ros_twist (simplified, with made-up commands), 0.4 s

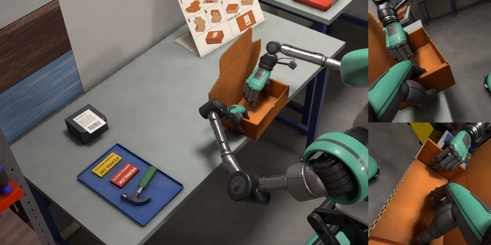R 596 -134 805, 0 0 -100, -7 100 0, 84, tips 17 -17 121, 22 93 128, 5 71 126, -12 68 121, -28 75 109. L 534 33 813, -22 -14 -97, -18 98 -10, 5, tips 15 -38 124, 20 -58 125, 4 -58 125, -12 -59 121, -28 -63 109. Base. Camera -291 1026 2140, 54 -46 -70, -70 -72 -6

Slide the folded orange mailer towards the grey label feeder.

right_twist: {linear: {x: -0.042, y: 0.073, z: 0.001}, angular: {x: 0.01, y: 0.01, z: -0.38}}
right_gripper: {position: 0.086}
right_thumb: {thumb_x: 0.000, thumb_y: 0.000, thumb_z: 0.000}
right_index: {index_x: 0.000, index_y: 0.000, index_z: 0.000}
right_middle: {middle_x: 0.000, middle_y: 0.000, middle_z: 0.000}
right_ring: {ring_x: 0.000, ring_y: 0.000, ring_z: 0.000}
right_little: {little_x: 0.000, little_y: 0.000, little_z: 0.000}
left_twist: {linear: {x: 0.024, y: 0.091, z: 0.001}, angular: {x: 0.00, y: 0.00, z: -0.36}}
left_gripper: {position: 0.000}
left_thumb: {thumb_x: 0.000, thumb_y: 0.000, thumb_z: 0.000}
left_index: {index_x: 0.000, index_y: 0.000, index_z: 0.000}
left_middle: {middle_x: 0.000, middle_y: 0.000, middle_z: 0.000}
left_ring: {ring_x: 0.000, ring_y: 0.000, ring_z: 0.000}
left_little: {little_x: 0.000, little_y: 0.000, little_z: 0.000}
cmd_vel: {linear: {x: 0.000, y: 0.000}, angular: {z: 0.000}}
